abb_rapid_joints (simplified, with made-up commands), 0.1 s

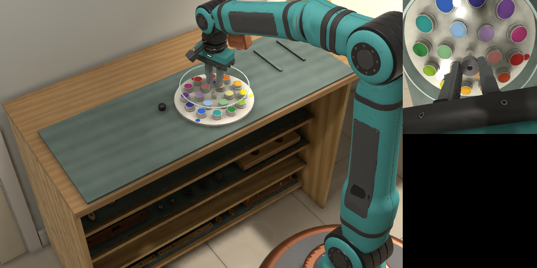R joints -17 2 111 0 67 75, 625 170 83, 0 0 -100, 85 52 0, 25. Camera -590 687 1123, 68 -26 -69, -38 -93 -2
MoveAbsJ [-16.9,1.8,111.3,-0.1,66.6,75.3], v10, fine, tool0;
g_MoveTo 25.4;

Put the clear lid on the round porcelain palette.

MoveAbsJ [-16.9,2.2,112.1,-0.1,65.5,75.4], v60, fine, tool0;
g_MoveTo 16.4;
